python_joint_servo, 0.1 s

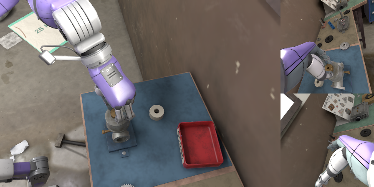R joints 88 107 -28 141 -117 66 -18, 467 -353 270, 88 37 -29, 26 -90 -36, 96, tips 15 -12 123, 21 106 124, 4 106 125, -13 107 122. L joints 138 35 -88 108 97 -60 12, 491 -15 132, 0 1 -100, -46 89 1, 20, tips 15 -28 124, 24 -62 125, 6 -64 125, -10 -40 59. Torso joints 321. Camera 471 -280 611, 16 52 -84, 96 -28 1
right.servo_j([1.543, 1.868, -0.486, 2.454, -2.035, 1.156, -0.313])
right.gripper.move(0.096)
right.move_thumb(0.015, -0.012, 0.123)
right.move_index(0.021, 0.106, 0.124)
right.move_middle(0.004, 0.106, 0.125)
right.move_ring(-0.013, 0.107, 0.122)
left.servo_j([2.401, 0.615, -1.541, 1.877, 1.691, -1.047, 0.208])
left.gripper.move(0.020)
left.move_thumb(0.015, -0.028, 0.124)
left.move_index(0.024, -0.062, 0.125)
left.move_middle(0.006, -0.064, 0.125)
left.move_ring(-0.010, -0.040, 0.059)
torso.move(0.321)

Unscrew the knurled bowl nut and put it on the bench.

right.servo_j([1.544, 1.869, -0.484, 2.454, -2.032, 1.157, -0.315])
left.servo_j([2.521, 0.582, -1.645, 2.002, 1.431, -1.108, 0.856])
left.gripper.move(0.005)
left.move_thumb(0.016, -0.040, 0.121)
left.move_index(0.023, -0.056, 0.123)
left.move_middle(0.006, -0.057, 0.123)
left.move_ring(-0.010, -0.041, 0.058)
